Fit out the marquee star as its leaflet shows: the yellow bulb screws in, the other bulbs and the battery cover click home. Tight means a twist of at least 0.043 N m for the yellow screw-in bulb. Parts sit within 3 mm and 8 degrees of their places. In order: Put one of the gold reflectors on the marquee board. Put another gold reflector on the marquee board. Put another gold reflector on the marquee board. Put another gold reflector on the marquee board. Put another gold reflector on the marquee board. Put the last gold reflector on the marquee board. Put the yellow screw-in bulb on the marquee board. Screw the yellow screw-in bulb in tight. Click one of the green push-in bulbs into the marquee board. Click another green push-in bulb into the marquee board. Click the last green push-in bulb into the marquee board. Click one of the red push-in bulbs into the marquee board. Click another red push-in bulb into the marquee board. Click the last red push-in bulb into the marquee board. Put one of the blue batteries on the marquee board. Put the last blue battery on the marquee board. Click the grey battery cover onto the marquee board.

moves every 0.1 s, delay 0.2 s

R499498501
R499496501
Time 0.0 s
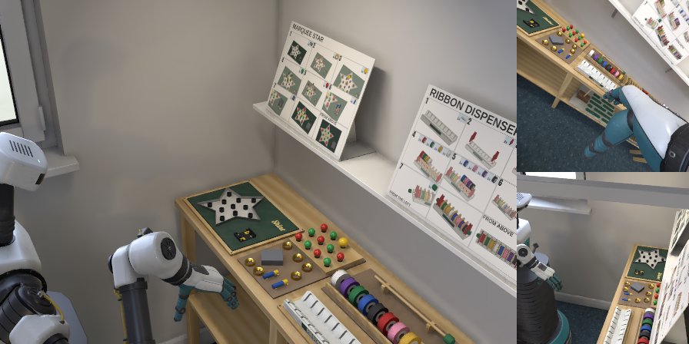C529 R472723503499600501586500550096t515488623i521606624m504606625r487607622l472604602e447735438

R498492501e498495498
R498487501500500499500e496490498
R497481500e494484496
R495474499501500498500e493478495
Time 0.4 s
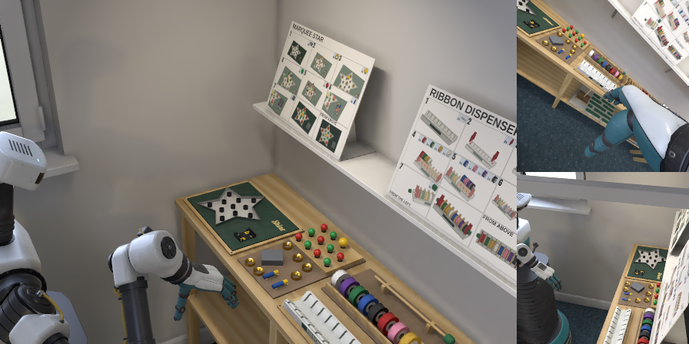C529 R472721503499600501586500550096t515488623i521606624m504606625r487607622l472604602e447735438

R493465498502500498500e496474497
R492459498502500497500e498471498
R492458498502500497500e497469498
R493459498501500497500e494468495
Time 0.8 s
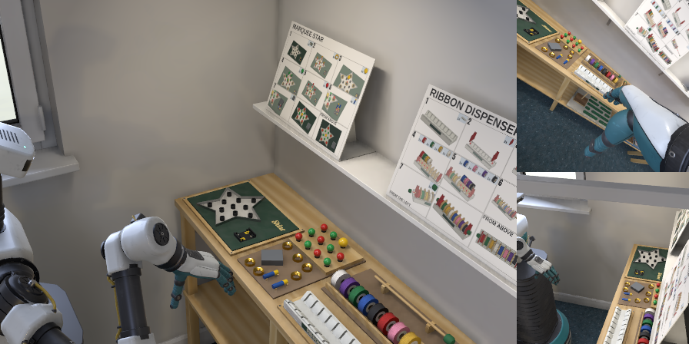C529 R471710502502600503586497550096t515488623i521606624m504606625r487607622l472604602e445727438

R493461498501500497500e493468493
R493463499501500497500e494470494
R494465499501500498500e494471494
R494466499501500498500e494471494
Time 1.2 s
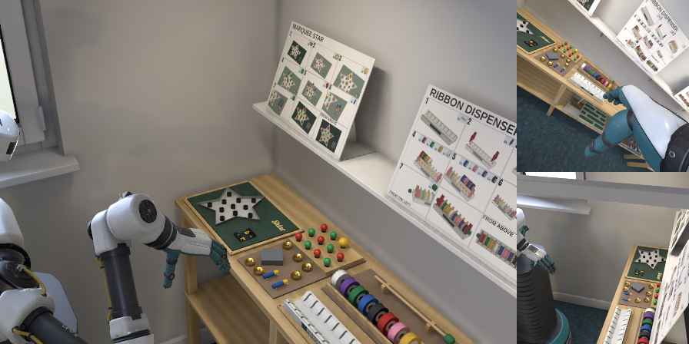C529 R468695500507600505586492550096t515488623i521606624m504606625r487607622l472604602e444715438

R494466499e494470493
R494466499501500498500e494471493
R494465500501501498500e494470493
R494465500e494470494
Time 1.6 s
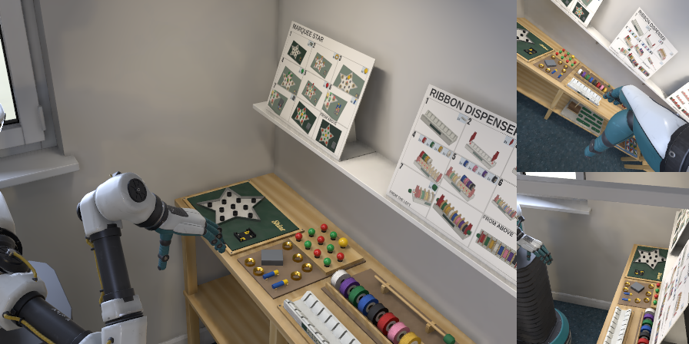C529 R466682499509599507586489551096t515488623i521606624m504606625r487607622l472604602e443704437

R495467500500500498500e494471493
R495468500e494471494
R495467500500500499500e495471494
R496468500500501499500e495471494
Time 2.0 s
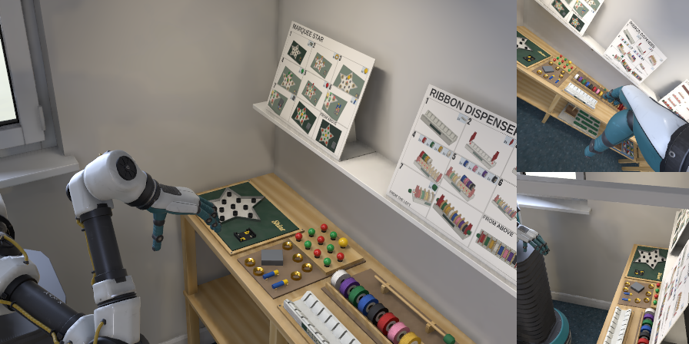C529 R465669498512599508585486550096t515488623i521606624m504606625r487607622l472604602e442693437

R497468501500501499500e495471494
R497468501500500499500e495471494
R497469501500500499500e496471494
R497469501e495471494
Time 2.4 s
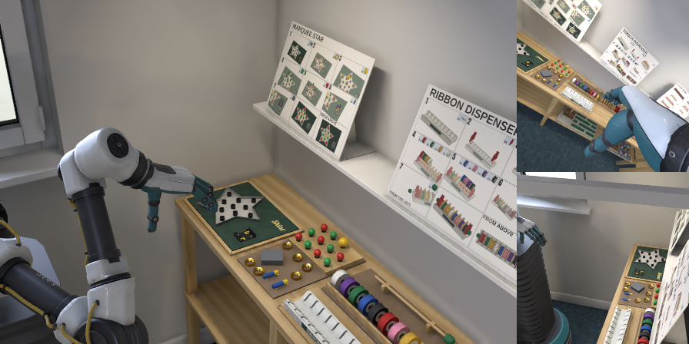C529 R463657498513599509585484550096t515488623i521606624m504606625r487607622l472604602e441682436

R497470502e496472494
R498473502e496473494
R499478502e493475490
R499483502e493479489
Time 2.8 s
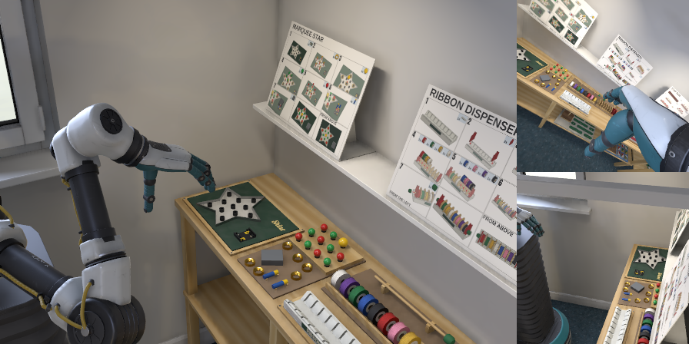C529 R462646497514598510585482550096t515488623i521606624m504606625r487607622l472604602e440671436

R499488503500500499500e494486491
hold
hold
hold
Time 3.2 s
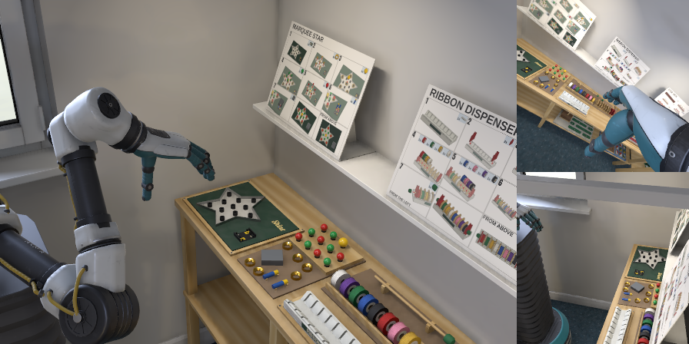C529 R462641497515599509585483550096t515488623i521606624m504606625r487607622l472604602e439663434

hold
hold
hold
Ri499500500m500493500r500499500
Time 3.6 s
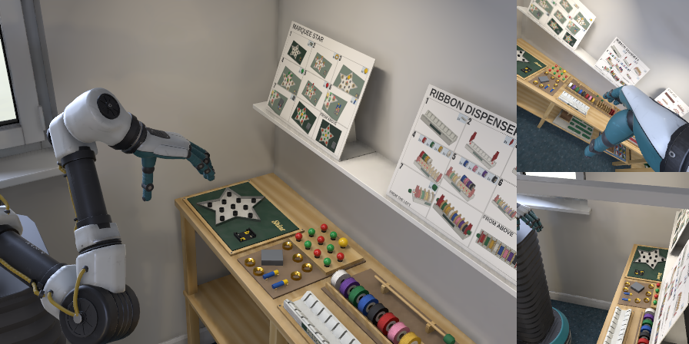C529 R462641497515598509585482550096t515488623i521606624m504606625r487607622l472604602e439663434

Ri497500500m500467494r500480501l501492504
Ri495500500m501444473r501448487l503463506
Ri495500500m502449457r502437457l507439486
Rm501472460r502458447l506446460
Rm501492478r502486460l505473455
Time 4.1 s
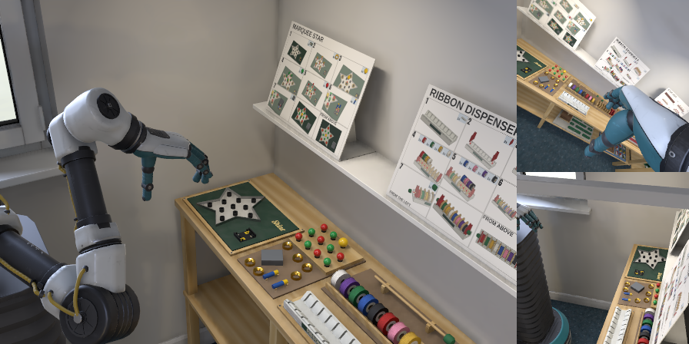C529 R462641497515598509585482550086t515488623i518605624m505572618r488582622l473592608e439663434

Rm501498493r501499487l501496473
Rm500499495r500500498l500500491
Rr500500498
Rr500500498l500500498 B501500501
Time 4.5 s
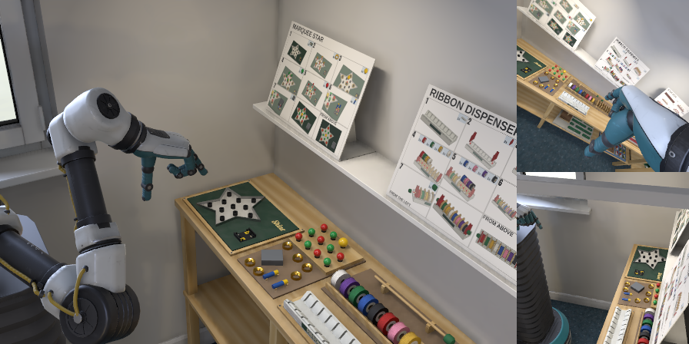C529 R462641497515598509585482550072t515488623i515605624m506544579r490540569l479538564e439663435

Rm500500499r500500498 B503500507
Rr500500498l500500498 B508501517
Rl500500498 B513502527
B517502537
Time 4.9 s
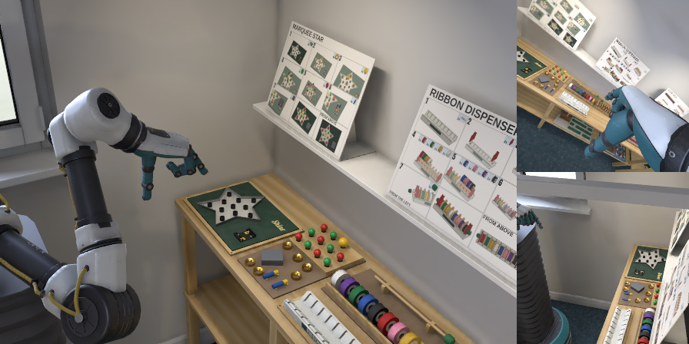C529 R463640498515598510584482551072t515488623i515605624m506543575r490540568l479539562e440663436

B521503546
B525504553
B528504560
B531505567
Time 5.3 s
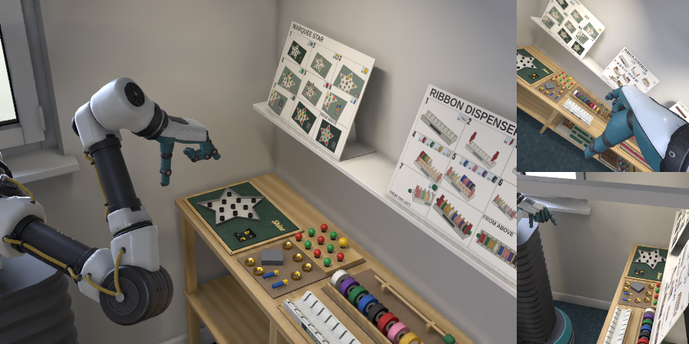C529 R470641514514598511579482559072t515488623i515605624m506543575r490540566l478539560e454664451

B534506573
B535506577
B536506580
B537507581
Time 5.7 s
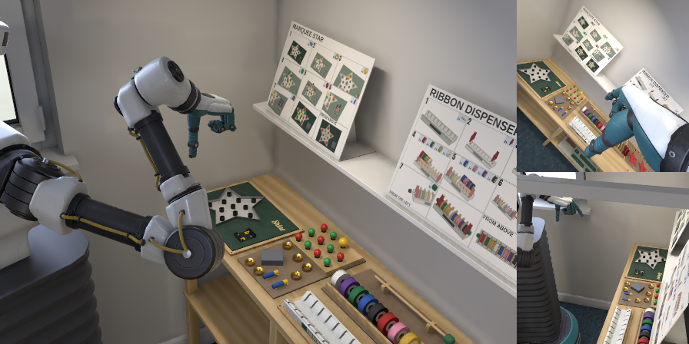C529 R478640547511598514566482573072t515488623i515605624m506543575r490540566l478539560e474663482

B538507582
B537507580
B537506579
B535506575
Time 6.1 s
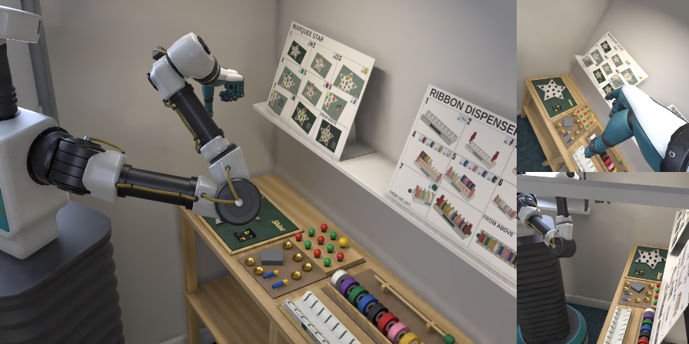C529 R479641584508598516549483585072t515488623i515605624m506543575r490540566l478539560e491664525

B532505570
B529505563
B526504556
B522504549
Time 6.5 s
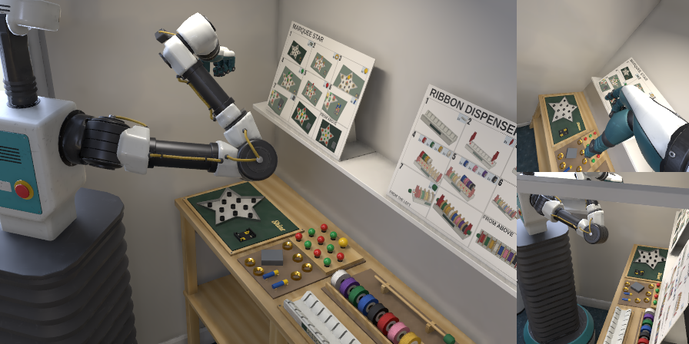C529 R472641624504598517528483594072t515488623i515605624m506543575r490540566l478539560e497663567

B518503541
B514502531
B510501522
B505500511
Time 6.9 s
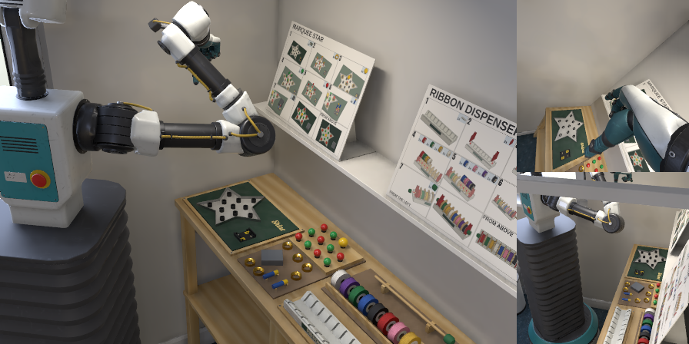C529 R459641652501598517511483598072t515488623i515605624m506543575r490540566l478539560e495663595

hold
hold
hold
hold
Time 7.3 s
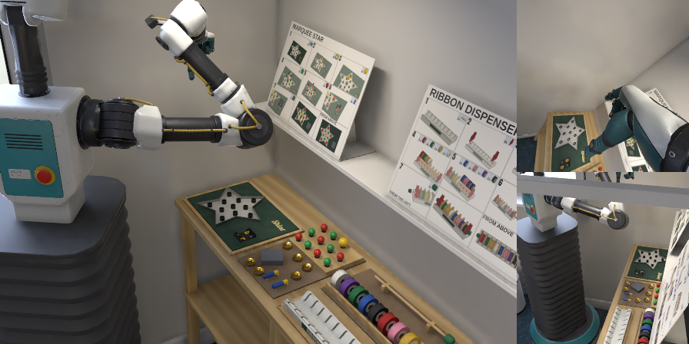C529 R456640658501598517507483598072t515488623i515605624m506543575r490540566l478539560e495663603

hold
hold
hold
hold
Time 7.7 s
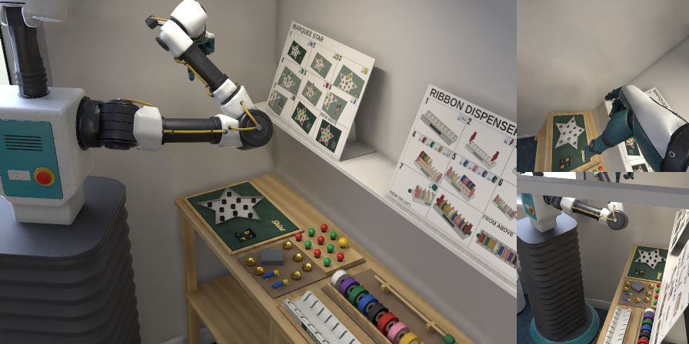C529 R456640658501598518507482598072t515488623i515605624m506543575r490540566l478539560e494663603

hold
R497512503499503500500t500504501i500492501
R498517504499505500500t500512502i500483502
R498512503t500511501i500484501
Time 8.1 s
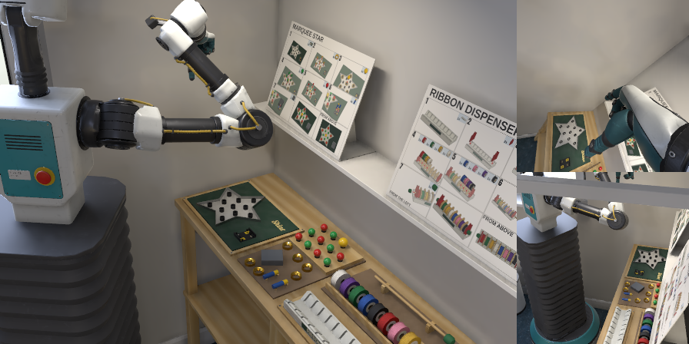C529 R456640658501598518507482598072t515488623i515605624m506543575r490540566l478539560e494663603

R498501502t500513500i500487500
Rt500510500i500488500
Rt500511500i500488500
Rt500512500i500495500
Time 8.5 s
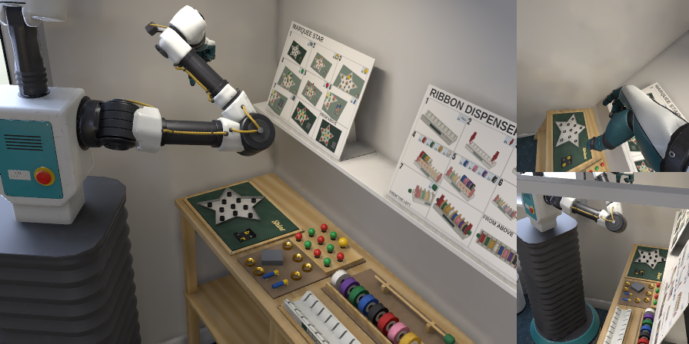C529 R457646658501599517511483598050t515501625i515587625m506543575r490540566l478539560e496665599

Rt500511500i500495500
Rt500501500i500496500
R496497501t500511498i501483497m500500498r500500498l501501498
R495496501t500500499i500499500m500501500r500500501l501500500
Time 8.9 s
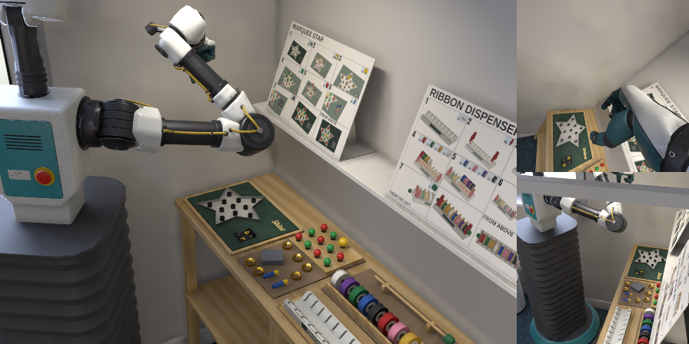C529 R456646659501599517511483598031t515514625i515577625m506543575r490540566l478539560e496665599

Rt501514498i501489498m500500498r500500499l500500499
Rt500499501i499508502m500500501r500500501l500500501
Ri499506501
Ri499508501
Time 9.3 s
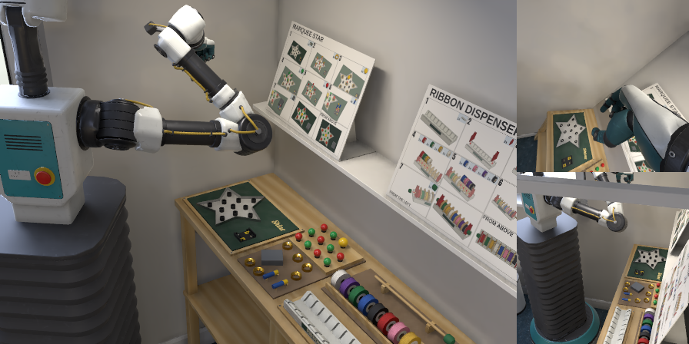C529 R456645659501599517511483598021t515520624i516569625m506544574r490540566l479539559e494667603

hold
hold
R497499504500500501500
R497501508501500501500
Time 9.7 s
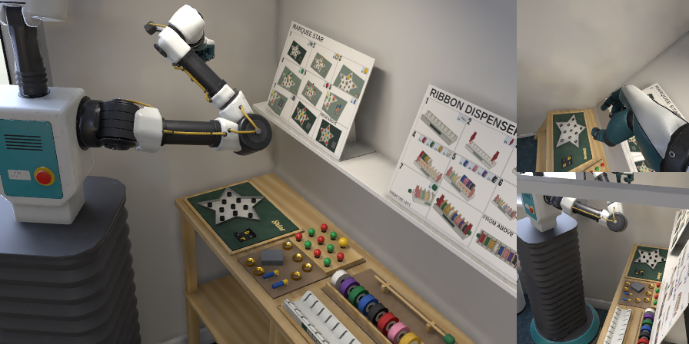C529 R456645659501599517511483598024t515520625i515575626m506543574r490540566l479539560e494667603

R497503513502500502500
R497506517503501503500
R498510521503502504500
R498514523503502505500
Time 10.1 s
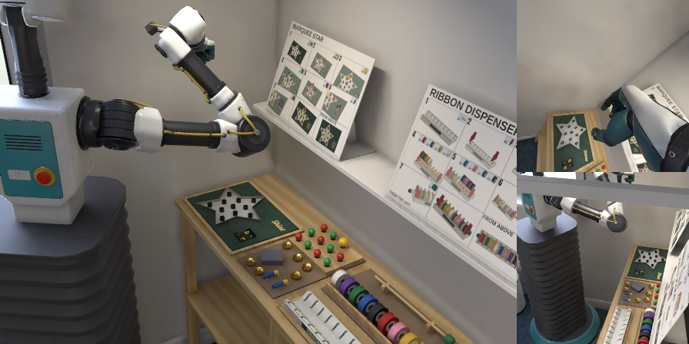C529 R456646660500598517511483598025t515519625i515575626m506543574r490540566l479539560e492669604

R498518526503503505500
R499522526503504505500
R499528527503506506500
R500534525502508506500
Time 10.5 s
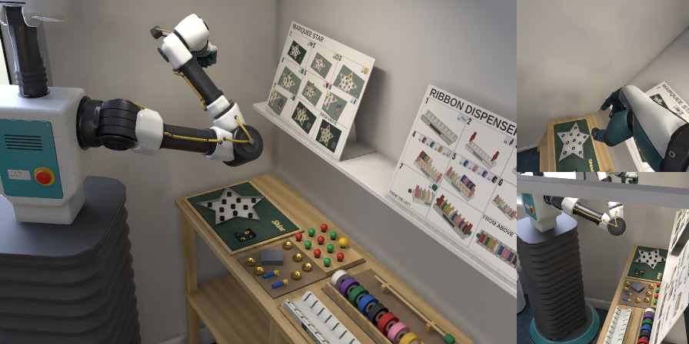C529 R456652670493597522515479597025t515519625i515575626m506543574r490540566l479539560e487679609

R500541523501509505500
R501546519499510504500
R500551514498511504500
R500554508496512503500
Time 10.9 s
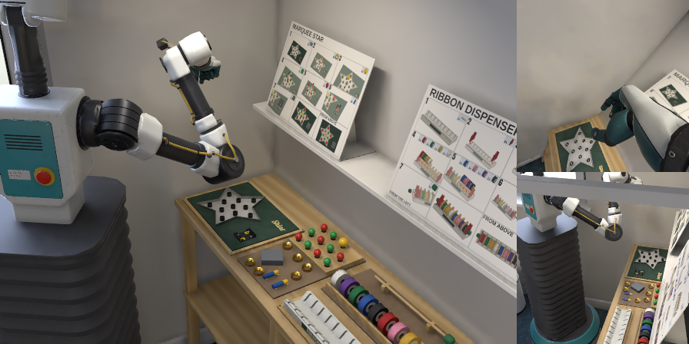C529 R456666680487596525526479594025t515519625i515575626m506543574r490540566l479539560e474696612

R500556502495513501500
R501554497494514500500
R501552492494514499500
R500549487493513498500
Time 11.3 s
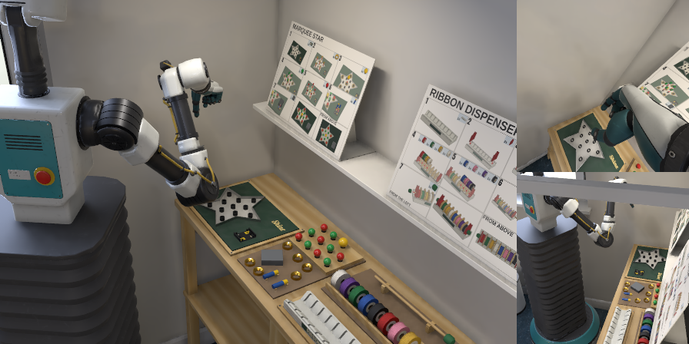C529 R457687684487596523542485590025t515519625i515575626m506543574r490540566l479539560e456712608

R499546484492513497500
R497542482491512496500
R496537481491510496500
R496532481492508496500
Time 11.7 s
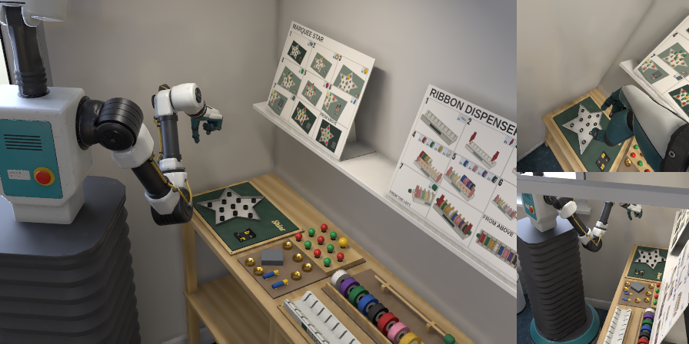C529 R458708680492598516557492582025t515519625i515575626m506543574r490540566l479539560e440722600

R496526482493507497500
R496520485494505497500
R496514488495504498500
R497509492496503498500
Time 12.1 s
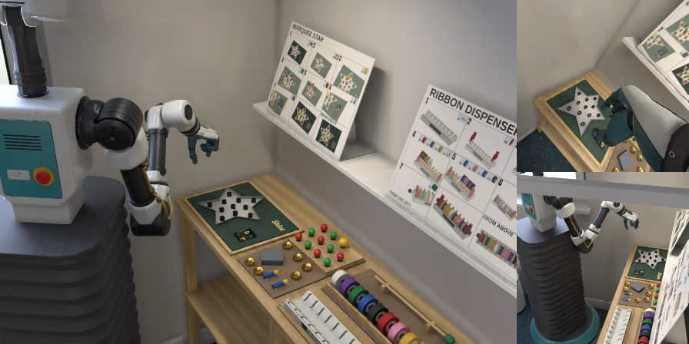C529 R457721672498600505567498575025t515519625i515575626m506543574r490540566l479539560e428727593

hold
R498500499
hold
hold
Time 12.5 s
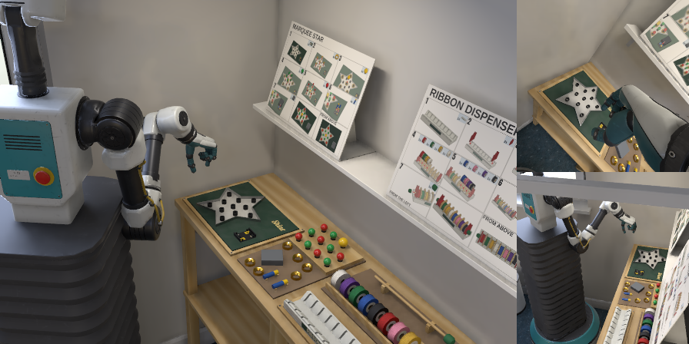C529 R456726668500600500570500572025t515519625i515575626m506543574r490540566l479539560e423728591

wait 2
R499499500
R500499499
hold
R500499499
